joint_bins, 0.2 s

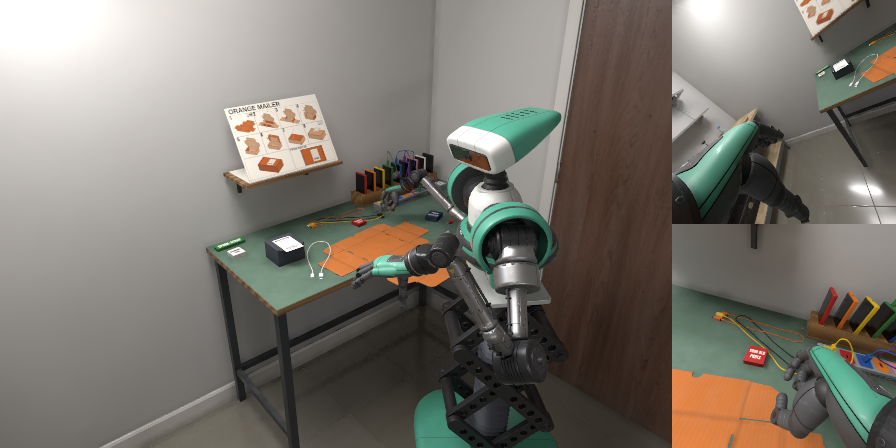R joints -9 27 61 109 41 -80 24, 325 -626 929, 35 22 -91, 54 -84 0, 10, tips 17 29 106, 18 64 108, 6 43 74, -10 40 66, -21 39 60. L joints 7 48 45 132 85 -96 -6, 370 341 1129, 24 -13 -96, -84 46 -27, 96, tips 15 12 123, 21 -106 124, 4 -106 125, -13 -107 122, -28 -104 102. Torso joints 273. Base. Camera 397 1321 1763, 7 -91 -42, -100 -6 -4

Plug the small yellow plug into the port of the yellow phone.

128 128 126 130 126 127 130 25 128 128 128 128 128 128 128 128 128 128 128 128 128 128 128 128 128 126 125 127 129 126 255 128 128 128 128 128 128 128 128 128 128 128 128 128 128 128 128 133 133 128
